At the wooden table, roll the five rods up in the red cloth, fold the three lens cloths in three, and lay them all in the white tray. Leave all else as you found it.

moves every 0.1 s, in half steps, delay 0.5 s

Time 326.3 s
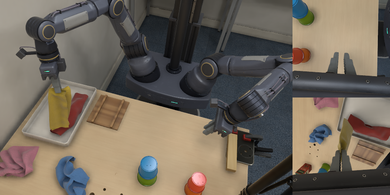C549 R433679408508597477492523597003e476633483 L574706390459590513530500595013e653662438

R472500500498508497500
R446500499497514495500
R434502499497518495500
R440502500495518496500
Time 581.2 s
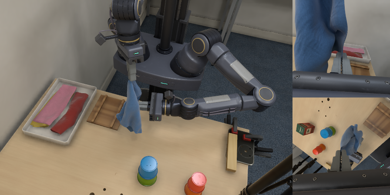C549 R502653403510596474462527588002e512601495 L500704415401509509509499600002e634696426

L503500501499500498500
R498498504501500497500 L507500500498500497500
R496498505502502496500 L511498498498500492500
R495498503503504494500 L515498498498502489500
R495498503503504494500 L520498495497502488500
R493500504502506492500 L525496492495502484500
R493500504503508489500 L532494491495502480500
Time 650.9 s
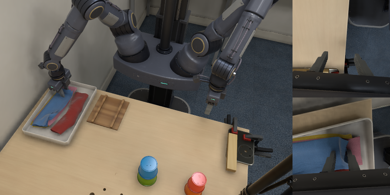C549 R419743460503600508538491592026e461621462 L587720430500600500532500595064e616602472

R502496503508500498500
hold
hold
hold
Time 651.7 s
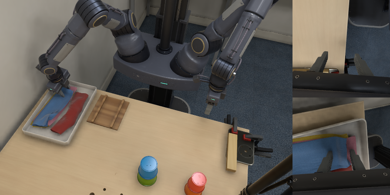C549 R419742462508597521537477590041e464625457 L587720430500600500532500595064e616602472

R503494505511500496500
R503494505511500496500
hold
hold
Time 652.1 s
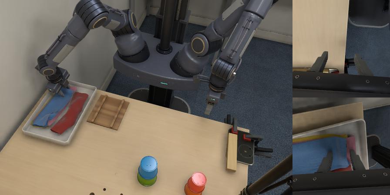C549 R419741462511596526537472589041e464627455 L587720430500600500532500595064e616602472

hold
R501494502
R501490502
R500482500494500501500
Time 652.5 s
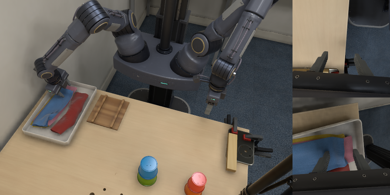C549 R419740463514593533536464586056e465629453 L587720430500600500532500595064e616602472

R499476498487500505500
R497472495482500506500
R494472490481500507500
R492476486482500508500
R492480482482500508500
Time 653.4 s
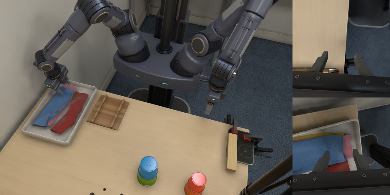C549 R419734461510597521537477590056e466619461 L587720430500600500532500595064e616602472

R498496497493500504500
R500498500497500502500
hold
hold
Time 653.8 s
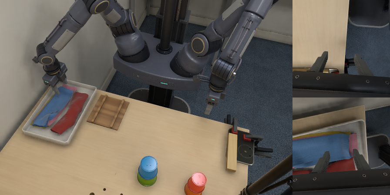C549 R417731457504600508538491592056e466614467 L587720430500600500532500595064e616602472

R498502501
R494506501498500501500
R488512500
R484516500497500502500
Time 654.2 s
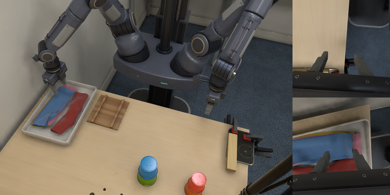C549 R416730457502600503538497592056e465613469 L587720430500600500532500595064e616602472

R480522502
R483524503497500502500
R489526504
R495528507
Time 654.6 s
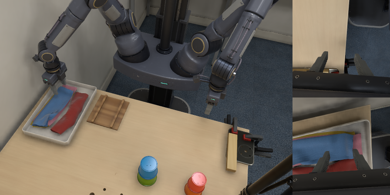C549 R415731457501600502538497592056e464614469 L587720430500600500532500595064e616602472

R500528507
R504526507
R503520505
R502516503
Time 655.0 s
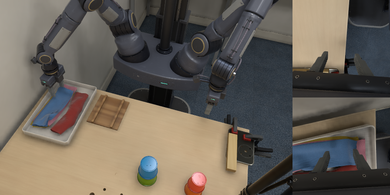C549 R412736457500600500538500592056e459617467 L587720430500600500532500595064e616602472

R499512503
R499508503
hold
hold
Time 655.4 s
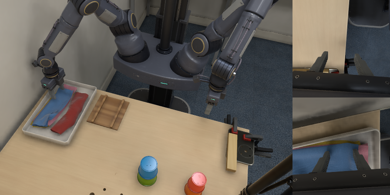C549 R412742458500600500538500592056e456619466 L587720430500600500532500595064e616602472

hold
hold
hold
R501496502500500500494
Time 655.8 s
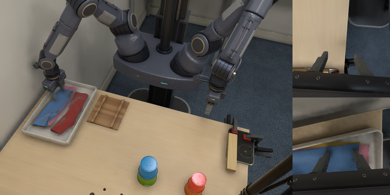C549 R412744458500600500538500592056e455620465 L587720430500600500532500595064e616602472

R501490502
R501482502e513492502
R500472500e517486506
R499462498498500501494e521482508
R499458491e524480509
R497464476500500500494
R496472461
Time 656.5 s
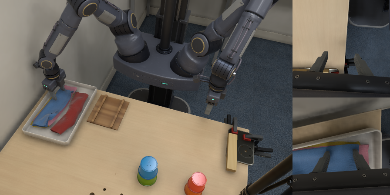C549 R412742458500600500538500592050e456619466 L586720430500600500532500595064e616602472

R495486452
R494494450
R494498450
R494498450
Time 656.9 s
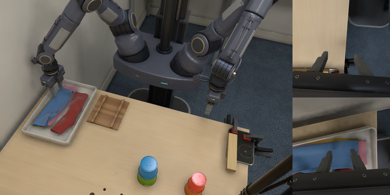C549 R411734456500600500538500592038e461616467 L587720430500600500532500595064e616602472

R495498447500500500497
R495498447
R495498447
R494498450
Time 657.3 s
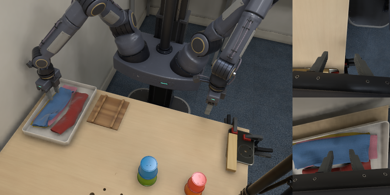C549 R410732445500600500538500592038e463619463 L587720430500600500532500595064e616602472

R494498450498500501500
R495502452
R494512457
R495522468
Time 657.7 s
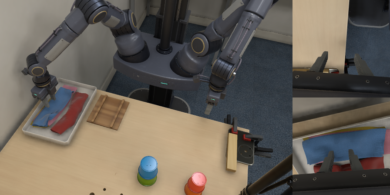C549 R409732434500600501538499592035e464624458 L587720430500600500532500595064e616602472

R498530480
R500530493
R502528499
R502526499
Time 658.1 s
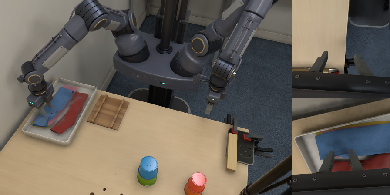C549 R408734423500600500538500592035e464629454 L587720430500600500532500595064e616602472

R500522500
R501516502
R501510502
R501508502e503508494
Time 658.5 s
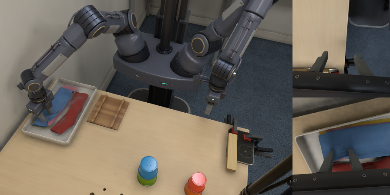C549 R408740421500600500538500592035e462633451 L587720430500600500532500595064e616602472

Re503508494
hold
hold
hold
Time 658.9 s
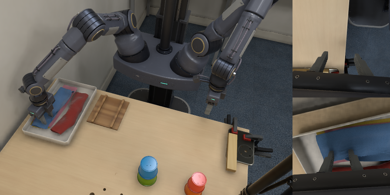C549 R408743421500600500538500592035e462636450 L587720430500600500532500595064e616602472

hold
R501498502
R501490502
R499482503500498500500
R499472503
R501462502
R503452501500498500500
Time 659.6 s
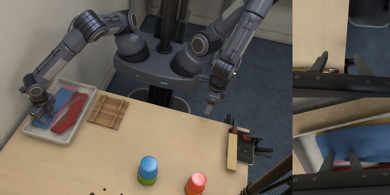C549 R408743420500600500538500592035e462636450 L587720430500600500532500595064e616602472

R508444502
R510444506500498500500
R509462504
hold
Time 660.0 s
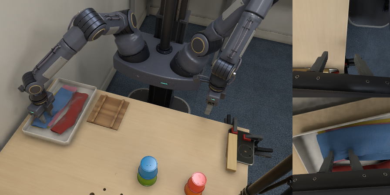C549 R408738421500600500537500593035e463633451 L587720430500600500532500595064e616602472

hold
hold
hold
hold
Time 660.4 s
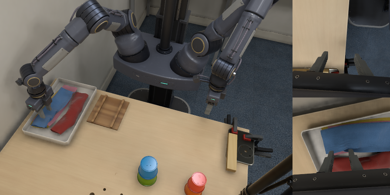C549 R409729421500600500536500593035e466627455 L587720430500600500532500595064e616602472

R519472505500500500540
R537448508500498500540
R553440511500498500540
R558450512500498500540e551460528
R560454511500498500540e552464530
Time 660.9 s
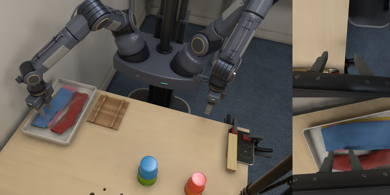C549 R409728421500600500536500593035e466627455 L587720430500600500532500595064e616602472

R563454512500498500532e549464532
R561454513e546464535
R563454512499498498500e545466536
R563456512e543472537
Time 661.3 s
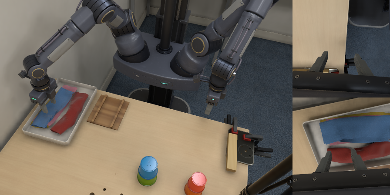C549 R418719422500600500535500594061e475618461 L587720430500600500532500595064e616602472

R564456511502498499500
R564462511
R567464507500498500500
R564470506500496500500
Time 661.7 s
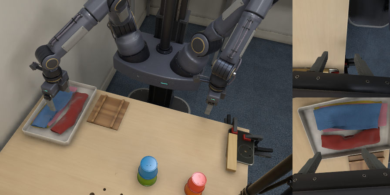C549 R432708425500600499534501594100e485610468 L587720430500600500532500595064e616602472

R561474506
R554480505
R547484505500498500500
R540486505
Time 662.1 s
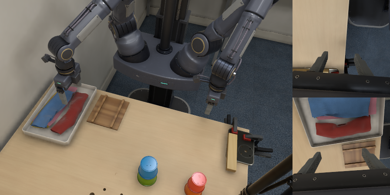C549 R444701427500600500533500594100e494605477 L587720430500600500532500595064e616602472

R530488503
R521492504
R514494504
R506496503
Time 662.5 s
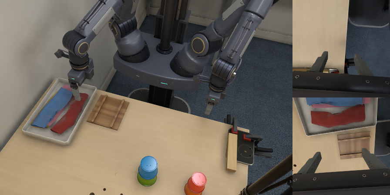C549 R456696427500600500531500595100e501602483 L587720430500600500532500595064e616602472

R501498502
hold
hold
hold
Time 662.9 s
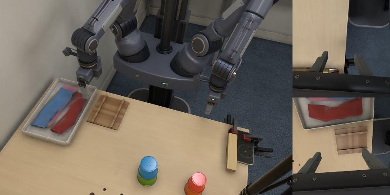C549 R462694428500600500530501595100e503602486 L587720430500600500532500595064e616602472

hold
hold
hold
hold
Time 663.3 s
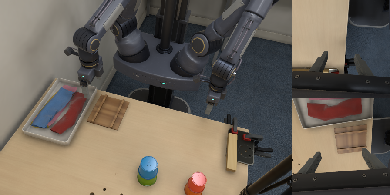C549 R463694428500600500530500595100e503602486 L587720430500600500532500595064e616602472

hold
hold
hold
hold
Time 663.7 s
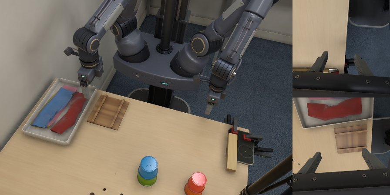C549 R463694428500600500530500595100e503602486 L587720430500600500532500595064e616602472

hold
hold
hold
hold
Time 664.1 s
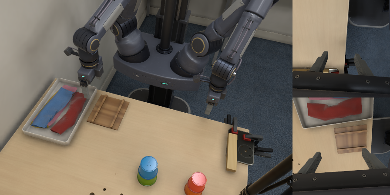C549 R463694428500600500530500595100e503602486 L587720430500600500532500595064e616602472

done
